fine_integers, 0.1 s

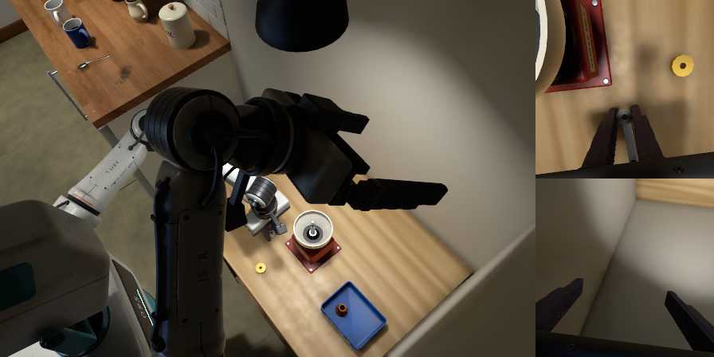R 554 -142 699, 77 -18 -62, 8 98 -18, 128. L 483 131 19, 0 0 -100, -99 -12 0, 22. Base. Camera 325 -302 1092, 20 48 -85, 84 -53 -10
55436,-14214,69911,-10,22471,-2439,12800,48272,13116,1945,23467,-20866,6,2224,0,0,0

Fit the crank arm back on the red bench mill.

55364,-14240,69941,-7,22468,-2437,12800,48343,12994,5145,23558,-20763,6,0,7,4,1
